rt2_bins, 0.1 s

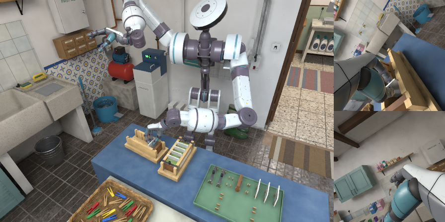R 473 -581 668, 68 -67 -30, -55 -73 39, 119, tips 21 -14 152, 30 130 154, 6 130 155. L 634 -216 100, 34 -16 -93, 26 96 -8, 1, tips 21 -47 153, 31 -68 154, 6 -69 154. Base. Camera 1494 212 1024, -76 -28 -58, -31 95 -5

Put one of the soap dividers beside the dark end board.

0 128 128 128 128 128 128 0 128 128 128 128 128 128 128 128 128 128 128 128 128 128 128 252 128 129 128 128 127 128 128 128 128 128 128 128
